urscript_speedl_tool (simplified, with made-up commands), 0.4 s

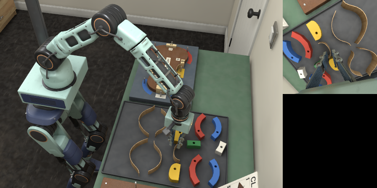R 140 1074 688, 0 100 0, -92 0 40, 19. Base. Camera 1150, 0 75 66, 100 0 0

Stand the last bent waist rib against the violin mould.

speedl(in_tool([0.000, 0.001, 0.007, 0.00, 0.00, 0.00]), a=5)
rq_move(220)
set_base([0.000, 0.000, 0.000])
